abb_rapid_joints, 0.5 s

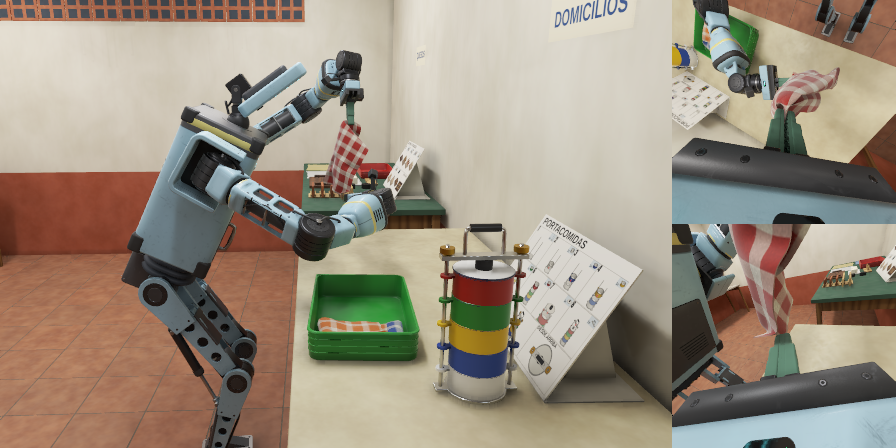R joints 85 30 -61 90 140 -67 -75, 459 5 216, -41 90 -13, 91 41 0, 0. L joints 144 25 -75 80 123 -98 -107, 472 60 464, -1 -38 -93, -10 92 -38, 3. Torso joints 413. Base. Camera 269 -1713 580, 8 96 -25, 100 -9 0
T_ROB_R: MoveAbsJ [84.8,30.5,-61.1,89.6,139.9,-66.6,-75.1], vmax, fine, tool0;
T_ROB_R: g_MoveTo 0.0;
T_ROB_L: MoveAbsJ [143.9,24.8,-75.5,80.1,123.2,-98.3,-106.8], vmax, fine, tool0;
T_ROB_L: g_MoveTo 3.1;
Set_torso [412.8];
Set_base [0.0,0.0,0.0];

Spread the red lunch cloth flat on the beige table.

T_ROB_R: g_MoveTo 0.1;
T_ROB_L: g_MoveTo 5.9;
Set_base [0.0,-0.1,0.0];
